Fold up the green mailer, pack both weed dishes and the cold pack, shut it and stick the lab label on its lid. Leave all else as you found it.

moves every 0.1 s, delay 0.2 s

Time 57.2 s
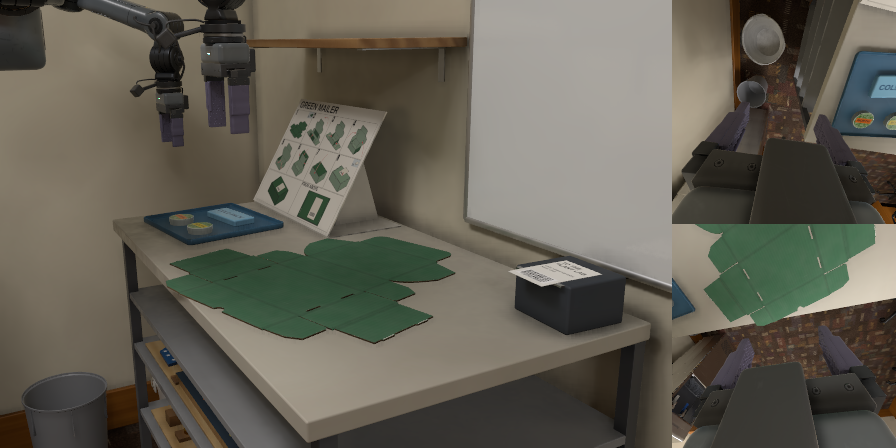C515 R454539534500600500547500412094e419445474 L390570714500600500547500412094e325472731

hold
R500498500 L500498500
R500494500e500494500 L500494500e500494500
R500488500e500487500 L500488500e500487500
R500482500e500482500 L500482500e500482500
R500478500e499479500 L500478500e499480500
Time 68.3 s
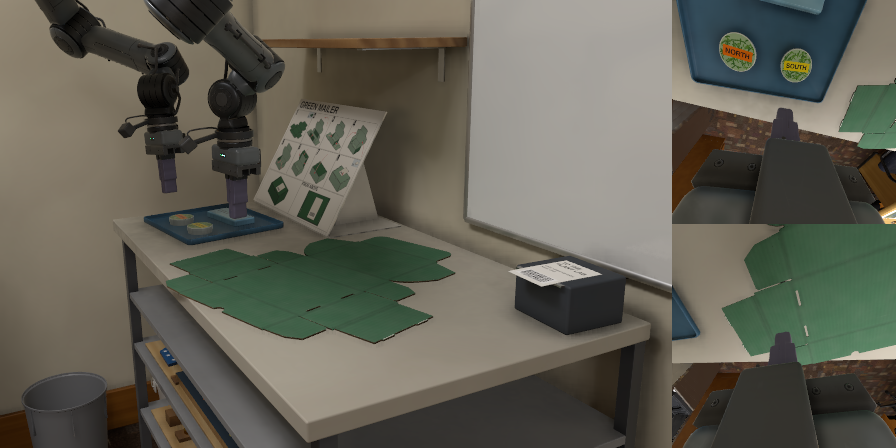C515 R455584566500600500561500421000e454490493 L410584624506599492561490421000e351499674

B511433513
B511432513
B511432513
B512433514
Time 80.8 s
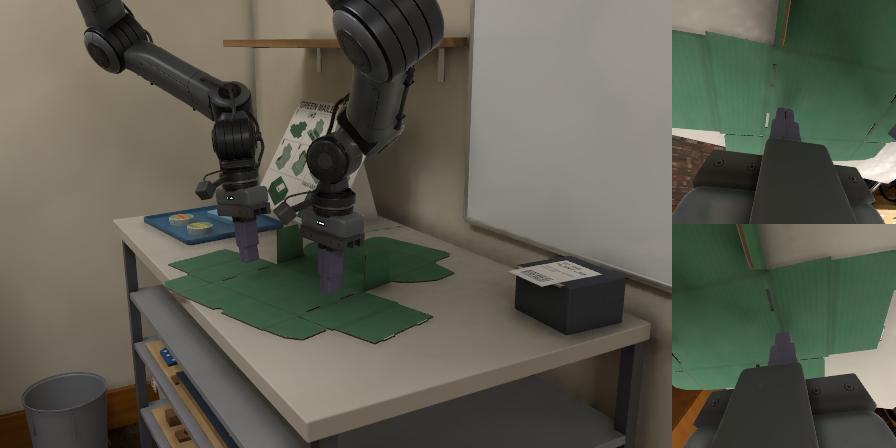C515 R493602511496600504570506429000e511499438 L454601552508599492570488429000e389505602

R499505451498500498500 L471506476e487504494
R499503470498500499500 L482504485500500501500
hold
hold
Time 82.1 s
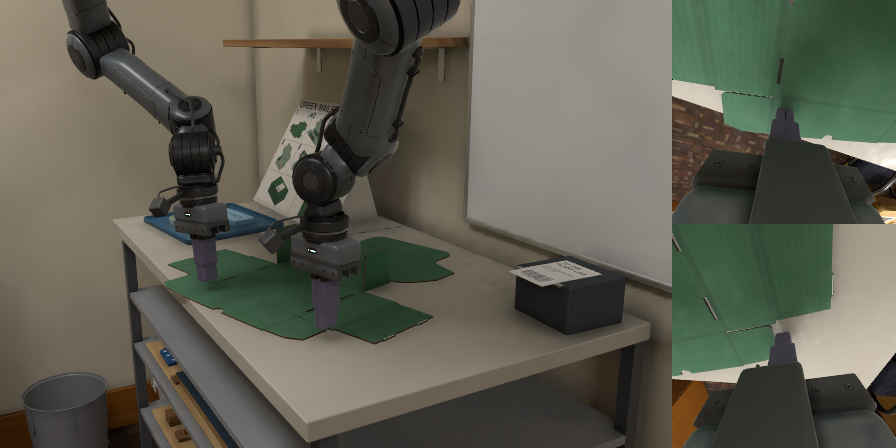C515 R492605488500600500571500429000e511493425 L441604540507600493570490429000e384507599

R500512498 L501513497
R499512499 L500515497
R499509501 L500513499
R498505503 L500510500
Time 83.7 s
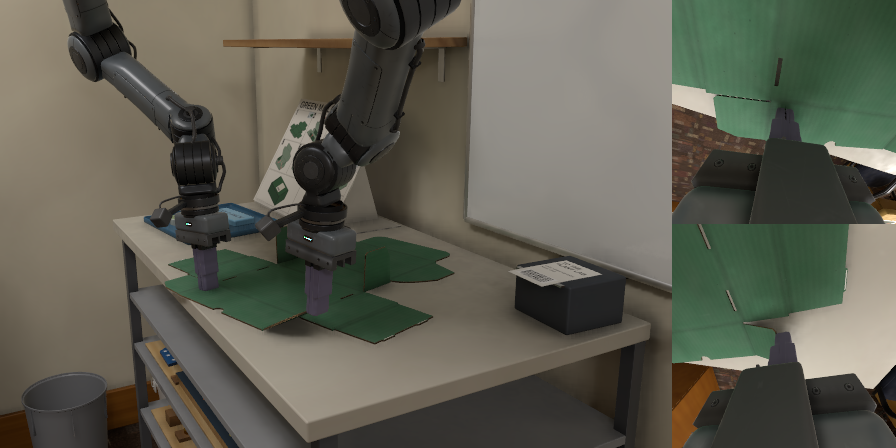C515 R488599492491599508570512430000e511491422 L441608539506600493570491429001e385508597

R485492514506500507500
R483498516502499503500
R483502516499500498500e497513517
R480505518499500498500
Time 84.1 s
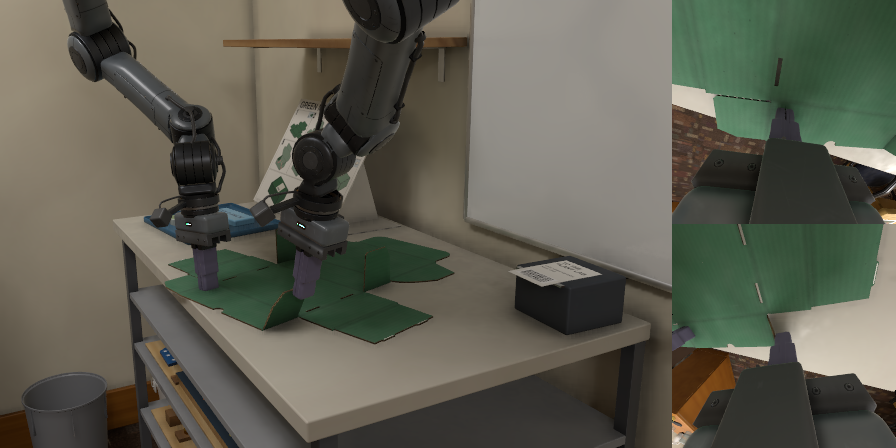C515 R483595497484597516569523431000e511490420 L441608539506600493570491429001e385508597

R482506518500500500500
R483510516502500502500
R485514515503500503500
R487518512
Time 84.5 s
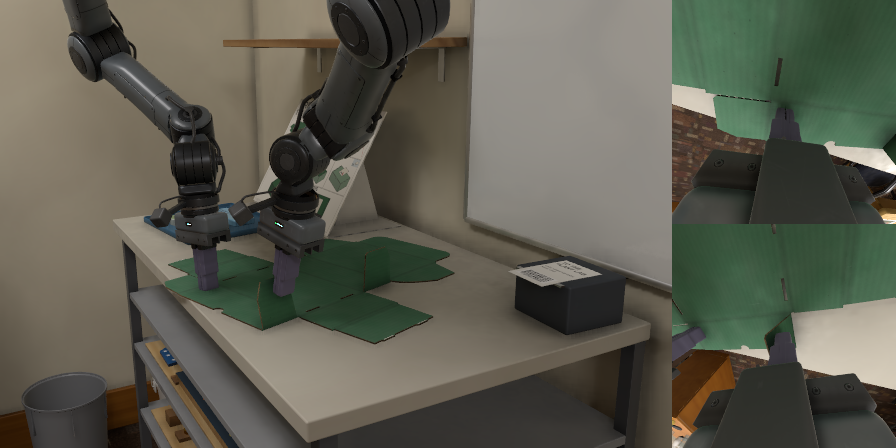C515 R474599506484597516569522431000e508498429 L441608539506600493570491429001e385508597

R490520510
R494515505
R498508501
R500505500
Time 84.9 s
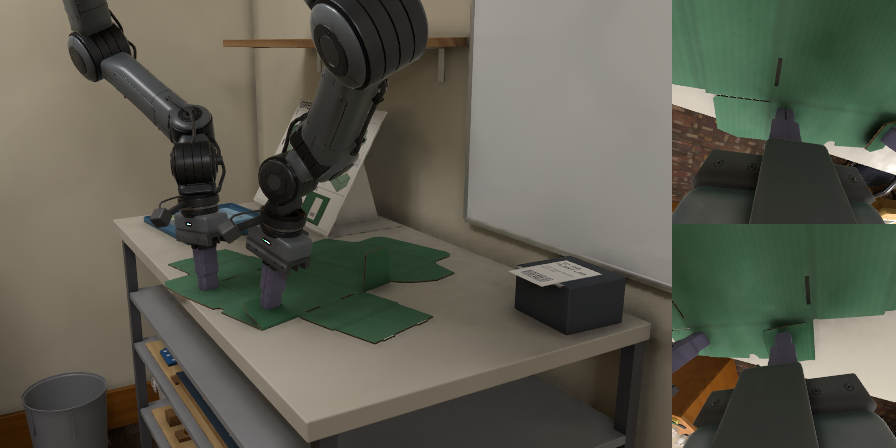C515 R470606511483597517569525432000e505502433 L441608539506600493570491429001e385508597

R498504501
R489497510499500499500
R479490519498500498500
R472493527499500499500e489512525
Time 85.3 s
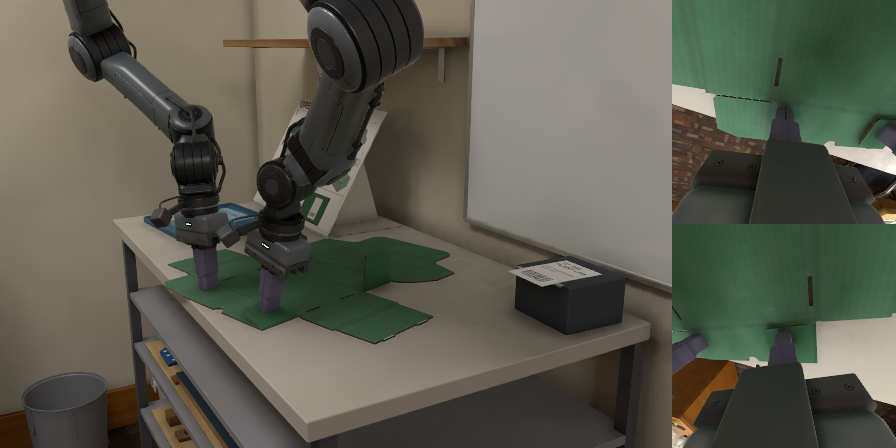C515 R469607511484597517569523431000e504503434 L441608539506600493570491429001e385508597

R479501521499500499500e490510524
R489508511
R497512502 L498508501
R501513498 L493495506501499500500
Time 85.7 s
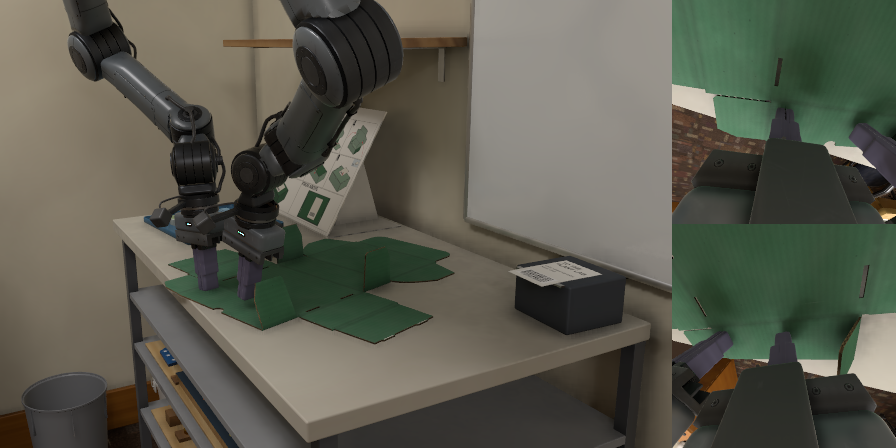C515 R459606522485598515569521431000e499508444 L441608539506600493570490429000e385508597

R501512499 L485482514502499501500e486491514
R500510499 L474484525502500503500e482487519
L467495534503500504500e479485520
R500510499 L462502537504500504500e477483519
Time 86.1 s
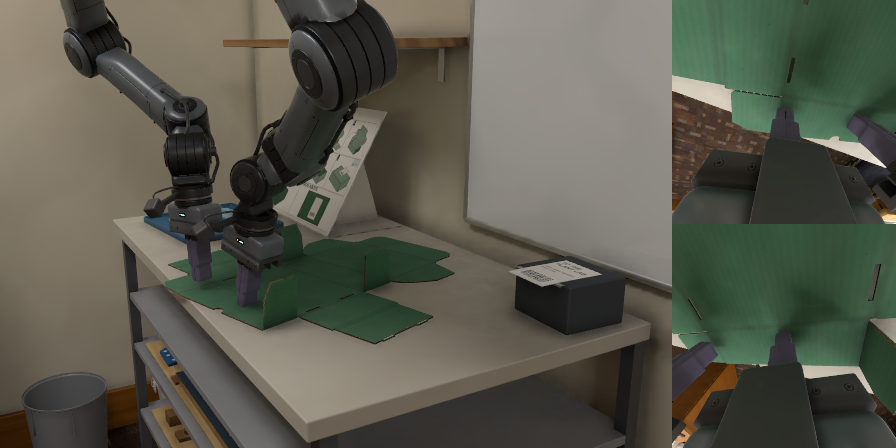C515 R459608521485598515569521431000e498509445 L437604543505600495571492430000e382506600

L464502534504500504500e479484517
L478501521
L493500507
hold
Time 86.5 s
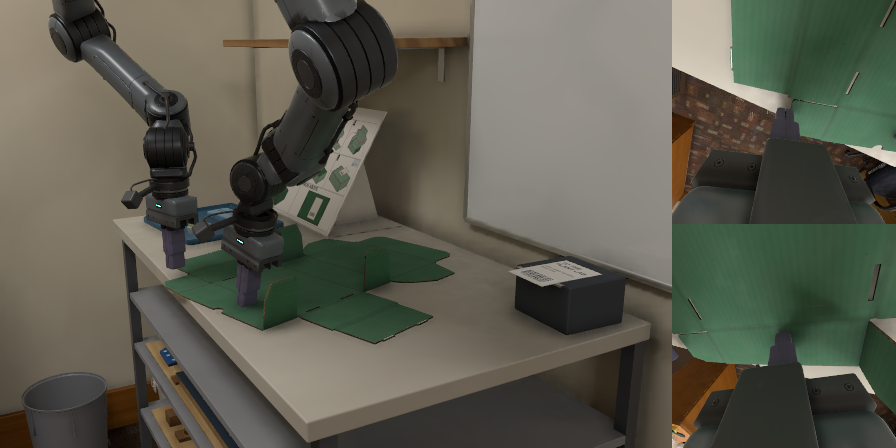C515 R459608521485598515569521431000e498508445 L422604558499600500571500430000e373499609

hold
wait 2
L498500501
hold
hold
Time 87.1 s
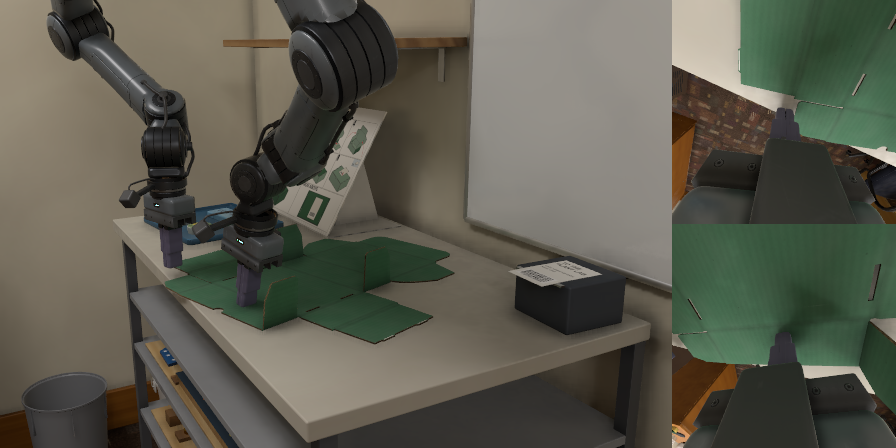C515 R459608521485598515569521431000e498509445 L421604559500600500571500430000e371498610

L499500501
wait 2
L500506501
L500512501
L500512500500501500500
L500509499
